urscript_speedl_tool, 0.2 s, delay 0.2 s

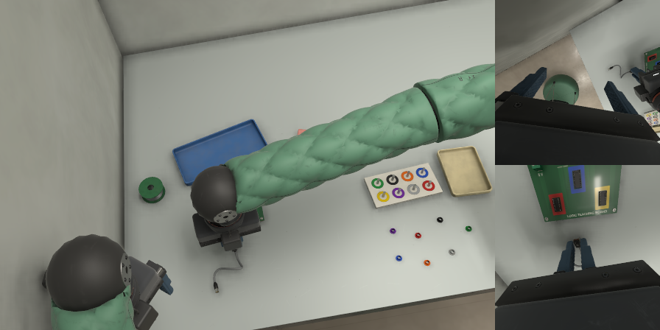R -105 856 366, -1 100 3, 97 1 25, 13. L -218 699 178, 0 100 0, 50 0 87, 110. Camera 883, -8 84 53, 100 9 0

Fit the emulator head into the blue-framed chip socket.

speedl(in_tool([-0.002, 0.001, -0.003, -0.03, -0.13, 0.00]), a=5) # right
rq_move(226) # right
speedl(in_tool([0.000, 0.000, 0.000, 0.00, 0.00, 0.00]), a=5) # left
rq_move(0) # left
